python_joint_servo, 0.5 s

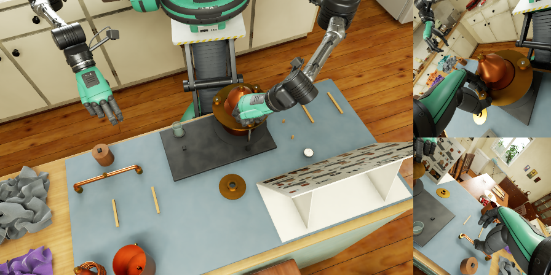R joints 127 86 -111 118 89 -55 13, 477 -298 253, 14 5 -99, 92 37 14, 37, tips 15 21 124, 24 73 125, 6 72 125, -10 40 66, -21 39 59. L joints 95 32 -86 70 126 -84 -76, 511 80 191, 0 -1 -100, 40 92 -1, 18, tips 23 -29 124, 24 -61 125, 6 -65 125, -10 -42 56, -22 -42 51. Torso joints 312. Base. Camera 999 -45 929, -52 -1 -85, 9 99 -7
right.servo_j([2.211, 1.500, -1.933, 2.067, 1.547, -0.967, 0.220])
right.gripper.move(0.037)
right.move_thumb(0.015, 0.021, 0.124)
right.move_index(0.024, 0.073, 0.125)
right.move_middle(0.006, 0.072, 0.125)
right.move_ring(-0.010, 0.040, 0.066)
right.move_little(-0.021, 0.039, 0.059)
left.servo_j([1.650, 0.558, -1.508, 1.224, 2.194, -1.473, -1.325])
left.gripper.move(0.018)
left.move_thumb(0.023, -0.029, 0.124)
left.move_index(0.024, -0.061, 0.125)
left.move_middle(0.006, -0.065, 0.125)
left.move_ring(-0.010, -0.042, 0.056)
left.move_little(-0.022, -0.042, 0.051)
torso.move(0.312)
base.move(0.000, 0.000, 0.000)

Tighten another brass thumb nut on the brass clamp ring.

right.move_index(0.023, 0.072, 0.126)
right.move_middle(0.007, 0.072, 0.125)
right.move_little(-0.021, 0.040, 0.059)
left.servo_j([1.652, 0.557, -1.510, 1.224, 2.191, -1.467, -1.319])
left.gripper.move(0.030)
left.move_thumb(0.016, -0.024, 0.124)
left.move_index(0.024, -0.070, 0.125)
left.move_middle(0.006, -0.069, 0.125)
left.move_ring(-0.010, -0.040, 0.064)
left.move_little(-0.021, -0.040, 0.057)
